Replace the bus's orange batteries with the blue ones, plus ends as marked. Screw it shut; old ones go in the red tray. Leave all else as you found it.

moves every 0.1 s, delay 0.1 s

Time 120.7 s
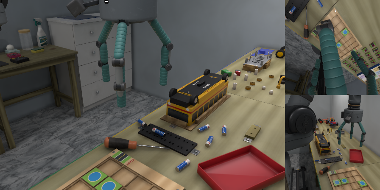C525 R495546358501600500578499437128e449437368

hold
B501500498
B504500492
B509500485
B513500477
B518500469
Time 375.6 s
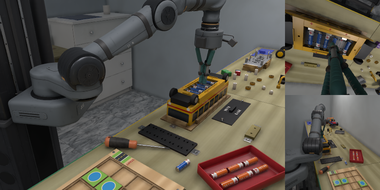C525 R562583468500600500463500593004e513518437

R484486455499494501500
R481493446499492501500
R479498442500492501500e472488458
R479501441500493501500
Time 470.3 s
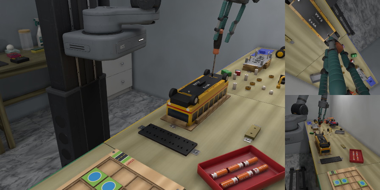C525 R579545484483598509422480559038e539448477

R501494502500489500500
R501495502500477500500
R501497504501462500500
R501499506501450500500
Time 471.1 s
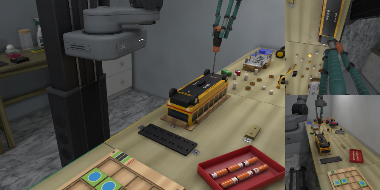C525 R579543489485598487415480451038e538448484

R494499503501442500500
R493499503500443500500
R493500501500443501500
R493500500500442501500
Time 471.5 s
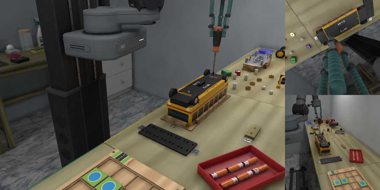C525 R576543490500598480482480404038e529443484

R494500498501442501500
R494499497501443501500
R494499496500443501500
R495500495500443501500
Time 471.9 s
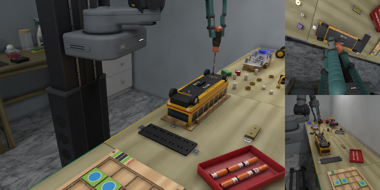C525 R574542489514598485553480418038e520441479

R496500494500443501500
R498500493500443501500
R500500492501444501500
R501500493501445501500
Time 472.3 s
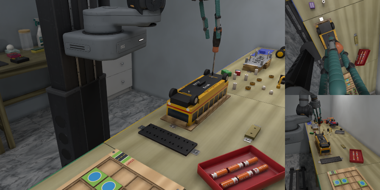C525 R573543487520598500597480486038e513439467

R503499494501445500500
R504500494500444500500e512508473
R504500495500450500500e514510477
R502500496501461500500
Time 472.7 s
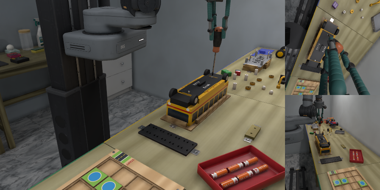C525 R574543483512598515572481567038e518442454

R502499499501476500500
R501500501500489500500
hold
hold
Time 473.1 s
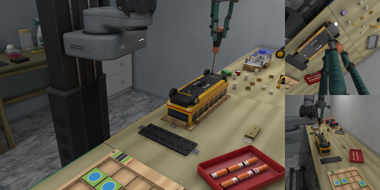C525 R575543483508598518555480581038e520443452

hold
hold
hold
hold
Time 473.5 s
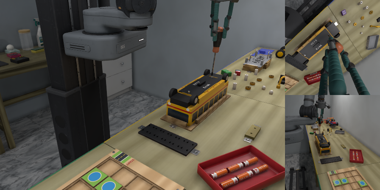C525 R575543483509598518555480581038e520443452

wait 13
R500502500500500499500
R500504500
R500505500
R500505500500502500500
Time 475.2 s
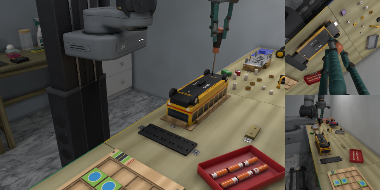C525 R575543483510598518555480581038e520443452

R499503501500512500500
R498502502500524500500
R497502503499538500500e490493512
R497501505500549500500e489491523
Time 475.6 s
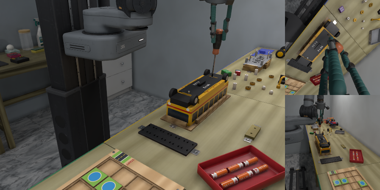C525 R574545484514598515574480565038e517441455

R498501506499553501500e490492532
R499501507499553501500e495496533
R499501507500554500500
R500501506501555500500
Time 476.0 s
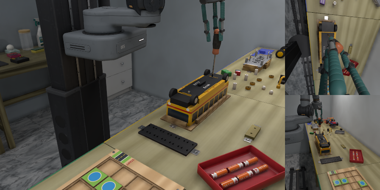C525 R573545486520598502598480504038e514439465

R502501506501555500500
R503501506501556500500
R504501506501556499500
R504501505501556499500
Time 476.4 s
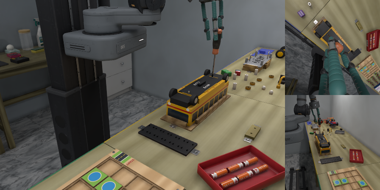C525 R574545488515598486570479431038e519440478

R505501503502556499500
R506501502501555499500
R507501501501555499500
R507501500501555498500
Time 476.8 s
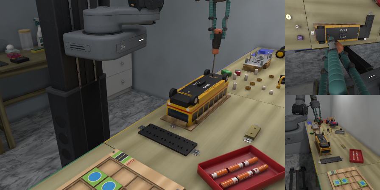C525 R576545489501598479497479402038e529444486

R506501498501555498500
R506501497501555498500
R505501496500556498500
R504501495500556498500
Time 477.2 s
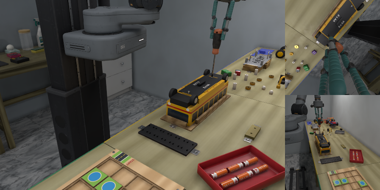C525 R579545488484598486420479444038e540449485

R503501495500555498500
R502501494500554499500
R501501496500545499500
R501501497500533499500
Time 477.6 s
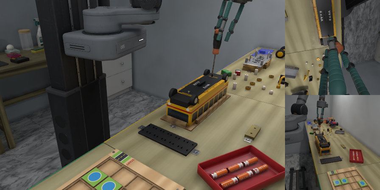C525 R580545486479598500403479511038e542449481

R501501499500518499500
R501501500
hold
hold
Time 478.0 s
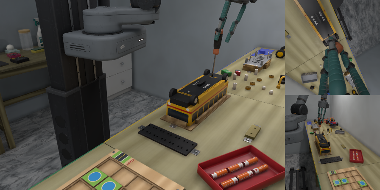C525 R579545485480598506411480541038e541449478

hold
hold
R501501501501497499500
R501501501501494499500
R501499501500494499500
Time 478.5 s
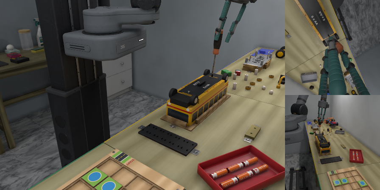C525 R579545485480598505410480539038e541449479

R501496501501494499500
R502494502501486499500
R501495503501476499500
R499497504500462500500
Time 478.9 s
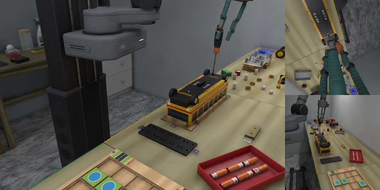C525 R580543486481598503405480523038e540449479

R499499506500452500500
R498500507500447500500
R497500506500446500500
R496500504501445500500
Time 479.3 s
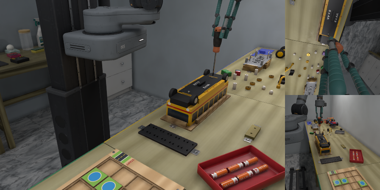C525 R579543488484598489413481455038e539448484

R495499503501446501500
R494499502500446501500
R494500501500446501500
R493500500501446501500
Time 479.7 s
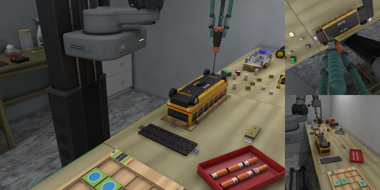C525 R577543490497598480473480406038e532445486

R493499499501447501500
R494499497500446500500
R495500496500446500500
R495500495501446501500
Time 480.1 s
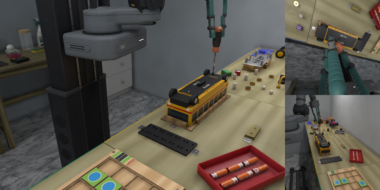C525 R574543489515598485558479421038e519440478

R496500495501448501500
R498500495500458501500
R499500496500469501500
R500502499500483501500
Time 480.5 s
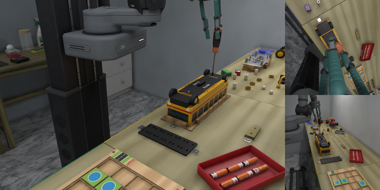C525 R573543487520598497594480471038e514439469

R500504500
R500505500
R500505500500502500500
R500503502500511499500
